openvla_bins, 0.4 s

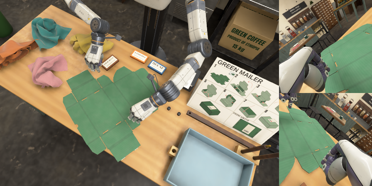R -219 -122 945, -6 63 78, -28 74 -62, 0, tips 21 44 80, 17 48 124, 6 44 74, -10 40 66, -22 38 60. L -37 107 851, -41 48 78, 74 -32 58, 0, tips 21 -44 80, 17 -47 124, 6 -43 74, -10 -41 66, -22 -39 60. Base. Camera 884, 7 -43 -90

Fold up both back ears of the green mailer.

122 124 141 125 127 137 0 128 128 128 128 128 128 128 128 128 128 128 128 128 128 128 154 165 118 114 101 83 0 128 128 128 128 128 128 128 128 128 128 128 128 128 128 128 128 128 128
